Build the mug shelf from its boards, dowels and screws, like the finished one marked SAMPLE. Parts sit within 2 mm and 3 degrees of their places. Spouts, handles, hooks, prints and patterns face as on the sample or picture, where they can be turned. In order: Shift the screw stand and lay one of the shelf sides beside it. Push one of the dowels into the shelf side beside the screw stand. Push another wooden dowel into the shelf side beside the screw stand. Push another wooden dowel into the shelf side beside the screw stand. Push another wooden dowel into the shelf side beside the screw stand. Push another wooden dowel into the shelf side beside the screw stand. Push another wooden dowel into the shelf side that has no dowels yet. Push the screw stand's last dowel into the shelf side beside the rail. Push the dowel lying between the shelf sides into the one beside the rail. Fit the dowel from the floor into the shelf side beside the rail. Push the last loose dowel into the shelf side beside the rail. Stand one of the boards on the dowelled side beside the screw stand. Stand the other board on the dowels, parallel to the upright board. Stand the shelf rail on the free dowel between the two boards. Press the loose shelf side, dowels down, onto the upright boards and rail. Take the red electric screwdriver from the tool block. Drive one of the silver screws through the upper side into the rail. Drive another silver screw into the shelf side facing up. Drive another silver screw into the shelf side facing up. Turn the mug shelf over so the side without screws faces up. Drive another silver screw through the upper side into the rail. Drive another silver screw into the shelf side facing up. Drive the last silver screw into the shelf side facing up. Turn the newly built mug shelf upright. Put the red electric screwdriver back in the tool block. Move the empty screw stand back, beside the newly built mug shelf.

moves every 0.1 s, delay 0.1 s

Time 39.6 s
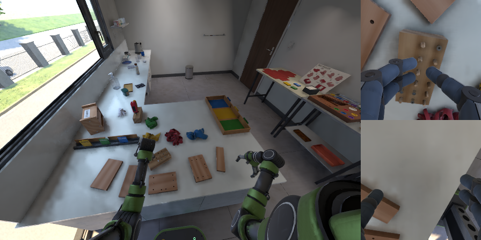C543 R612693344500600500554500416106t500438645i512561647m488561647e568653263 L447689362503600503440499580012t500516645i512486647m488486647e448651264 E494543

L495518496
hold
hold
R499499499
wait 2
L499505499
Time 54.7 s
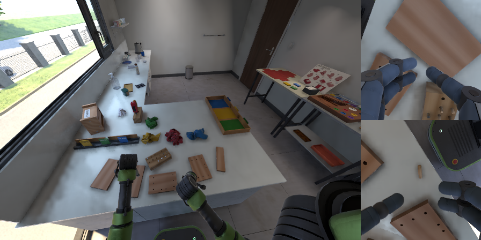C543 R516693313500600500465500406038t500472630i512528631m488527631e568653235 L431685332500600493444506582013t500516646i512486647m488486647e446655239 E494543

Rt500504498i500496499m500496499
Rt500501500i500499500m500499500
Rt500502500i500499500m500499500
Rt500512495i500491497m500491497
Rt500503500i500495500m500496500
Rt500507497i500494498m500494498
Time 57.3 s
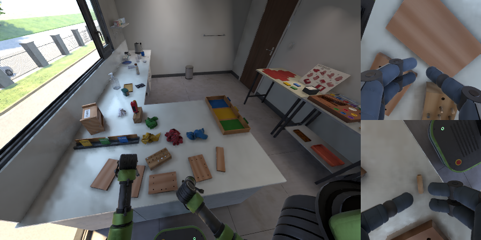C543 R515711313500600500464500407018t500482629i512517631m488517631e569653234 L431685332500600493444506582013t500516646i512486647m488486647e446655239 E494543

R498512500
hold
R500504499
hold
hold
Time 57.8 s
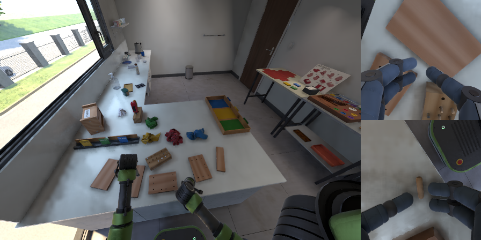C543 R515715313500600500463500407018t500482629i512517631m488517631e568653235 L431685332500600493444506582013t500516646i512486647m488486647e446655239 E494543

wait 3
R500500499
R500501499
hold
R500501500
R500501500
hold
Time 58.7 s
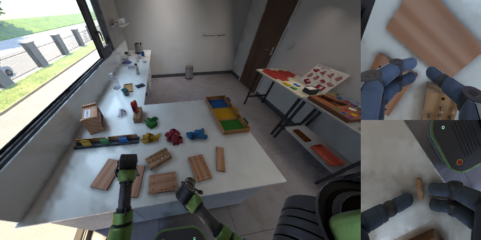C543 R515716313500600500463500407018t500482629i512517631m488517631e568653235 L431685332500600493444506582013t500516646i512486647m488486647e446655239 E494543

hold
hold
Rt500504500i500496500m500496500
Rt500505500i500495500m500495500
Rt500505500i500495500m500495500
Rt500505500i500495500m500495500
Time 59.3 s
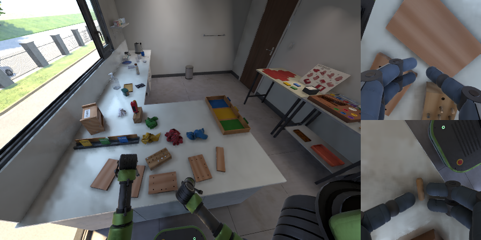C543 R515716314500600500463500407011t500485630i512514631m488514631e568653235 L431685332500600493444506582013t500516646i512486647m488486647e446655239 E494543

Rt500505500i500495500m500495500
Rt500505500i500495500m500495500
Rt500505500i500495500m500495500
Rt500505500i500495500m500495500
R500500499t500501499i500499499m500500499
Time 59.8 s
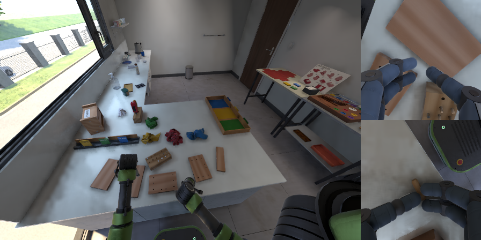C543 R515716314500600500463500407000t500492630i512508632m488507631e568653235 L431685332500600493444506582013t500516646i512486647m488486647e446655239 E494543

Rt500502498i500497497m500499499
R500501499
Rt500504498i500495497m500498499
Rt500503499
hold
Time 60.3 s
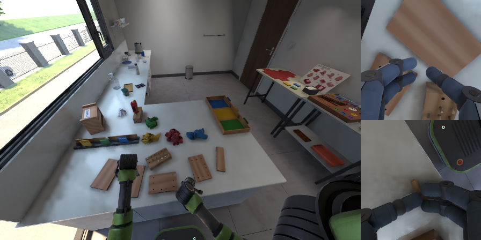C543 R515716313500600500463500407000t500493629i512508631m488506630e568653235 L431685332500600493444506582013t500516646i512486647m488486647e446655239 E494543

Rm500498500
R501501499
hold
hold
R501500499
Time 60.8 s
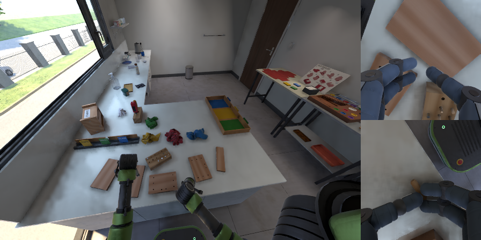C543 R515716314500600500463500407000t500494629i512508631m488505629e568653235 L431685332500600493444506582013t500516646i512486647m488486647e446655239 E494543

hold
hold
R500501499
Ri500494496m500500501
hold
R500500499
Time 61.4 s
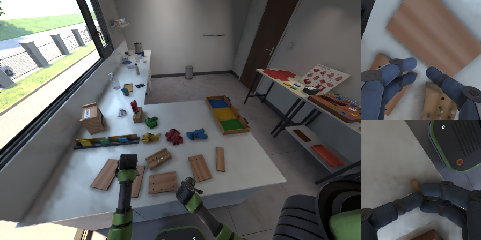C543 R515716314500600500463500407000t500494629i512508631m488505629e568653235 L431685332500600493444506582013t500516646i512486647m488486647e446655239 E494543

hold
hold
R501496499
R501493499
R500489499
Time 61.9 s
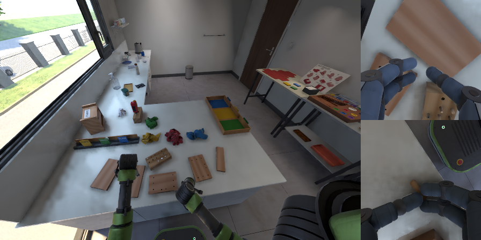C543 R515716313500600500463500407000t500494629i512508631m488505630e568653235 L431685332500600493444506582013t500516646i512486647m488486647e446655239 E494543

R500488499
R500487499
R500487499
R500488499
R500488499
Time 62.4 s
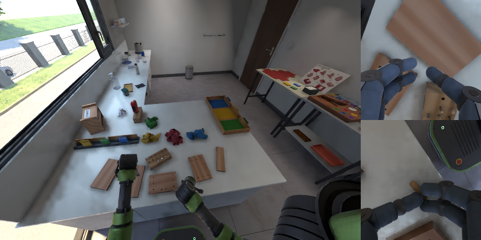C543 R515711313500600500463500407000t500494629i512508631m488505630e568653235 L431685332500600493444506582013t500516646i512486647m488486647e446655239 E494543

R500488499
R500488499
R500491499
hold
hold
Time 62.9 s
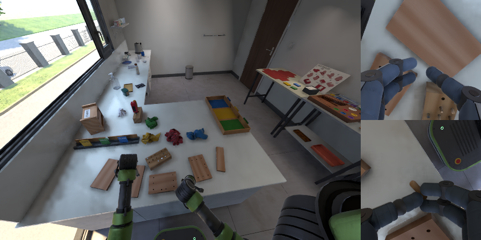C543 R515707313500600500463500407000t500494629i512508631m488505630e568653235 L431685332500600493444506582013t500516646i512486647m488486647e446655239 E494543

Rt500501500
hold
hold
R499497501504497499500 L503500501499501499500
R497493504508493499500 L507500503498501498500
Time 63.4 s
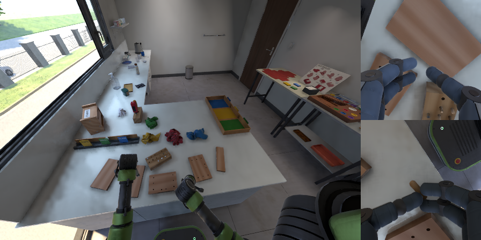C543 R515706313500600500463500407000t500494629i512508632m488505630e568653235 L431685332500600493444506582013t500516646i512486647m488486647e446655239 E494543

R494488507515487498500m500499499 L512500507498501497500
R491484510520482497500 L517500509497500496500
R490483512524479496500 L522500513496500494500
R488482514526476495500 L527499516495501493500
R488483515526475494500 L531500519494501491500
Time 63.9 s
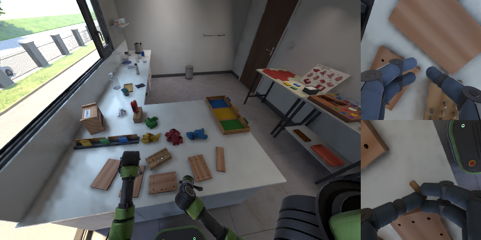C543 R512702317502598521481520404000t500494629i512508632m488505630e574652233 L436685335505599489445511582013t500516646i512486647m488486647e446655244 E494543

R487484516525474493500 L533500521493501491500
R487486516525474492500 L535500522493501490500
R486488517524474490500 L535500522493501490500
R486490518523474489500 L536500521493501490500
R485492520522474487500 L535500521493501490500
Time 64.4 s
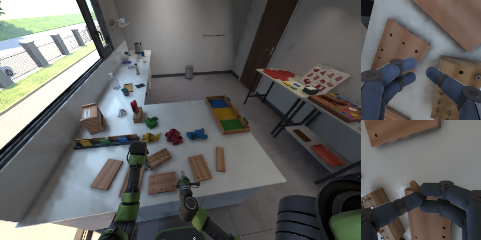C543 R507695325498584554518553417000t500494629i512508632m488505630e581650230 L450685343517596480448526581013t500516646i512486647m488486647e446653258 E494543

R485495521521474485500 L535500522493501490500
R484497522520474483500 L535500522494501490500
R483500523518474482500 L535500522494501490500
R482501524516474480500 L536500521494501490500
R481505524513474478500 L535501521493501490500
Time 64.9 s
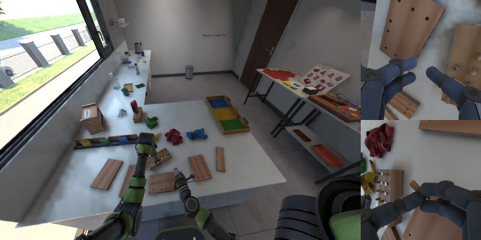C543 R500692335490566574557565450000t500494629i512508632m488505630e578650227 L465686352530590470454542579013t500516646i512486647m488486647e449648272 E494543

R481507524511474476500 L533502519494501491500
R481511524509475475500 L530503516494501492500
R482513523506476475500 L527505512496500493500
R484517522503478474500 L522507506497500495500
R488521520500480474500 L517510501498500496500
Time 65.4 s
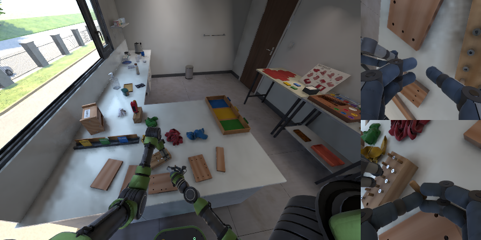C543 R492696345483558580588545486000t500494629i512508632m488505630e568653231 L479687360540583461462554575013t500516646i512486647m488486647e452643283 E494543

R491519517499484477500 L512510497
R494515512499488482500 L508509495
R496508507499493489500 L505506496
hold
hold
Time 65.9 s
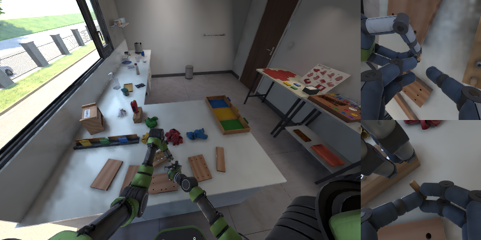C543 R488703352484563576598516507000t500494629i512508632m488505630e561655239 L484691359543581459464557574013t500516646i512486647m488486647e453642284 E494543

hold
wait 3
R499498499
hold
hold
hold
